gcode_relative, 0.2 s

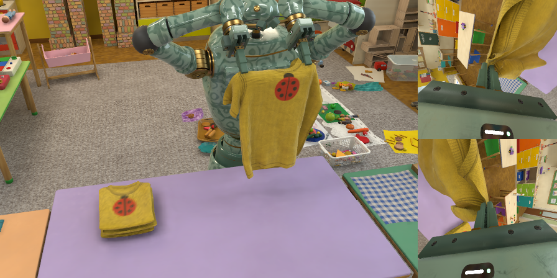R 514 -179 1233, 76 1 -65, 65 0 76, 2. L 515 24 1238, 76 0 -64, -64 -2 -76, 3. Base. Camera 1509 -517 1683, -81 19 -55, 23 97 -1

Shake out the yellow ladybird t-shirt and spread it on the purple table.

T1 G91 G1 X0.0 Y0.0 Z0.0 A0.0 B0.0 C0.0 S0.0
T2 G91 G1 X0.0 Y0.0 Z0.0 A0.0 B0.0 C0.0 S0.0
